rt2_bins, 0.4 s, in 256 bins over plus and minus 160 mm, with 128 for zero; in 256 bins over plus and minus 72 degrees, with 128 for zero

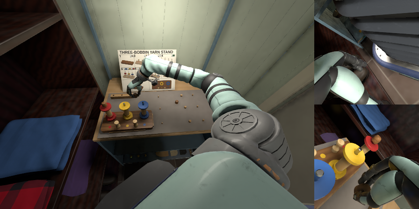R 500 -208 989, 1 0 -100, 35 94 0, 15, tips 13 24 105, 20 50 105, 4 54 106. L 39 246 467, -25 13 -96, -85 44 28, 81, tips 13 10 103, 18 -89 104, 3 -90 105. Base. Head -36 48. Camera 86 -47 1437, 50 -39 -77, -58 -81 3

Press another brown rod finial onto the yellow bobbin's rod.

0 131 171 152 128 128 114 254 128 128 128 128 128 128 128 128 128 128 128 128 128 128 128 0 128 128 128 128 128 128 128 128 128 128 128 128 128 128
